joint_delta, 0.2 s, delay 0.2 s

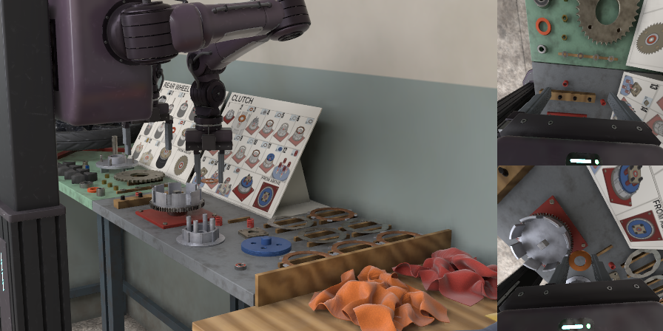R joints 97 4 -111 107 -68 1 132, 343 40 104, 1 0 -100, 87 -50 1, 42. L joints 116 86 -127 131 -80 -6 44, 322 335 134, 0 0 -100, 100 1 0, 110. Torso joints 762. Base. Camera -521 -1466 508, 53 82 -21, 84 -54 0

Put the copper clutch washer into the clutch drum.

R482381515466494501514490 L501499501501497502502500 T498 B500500500
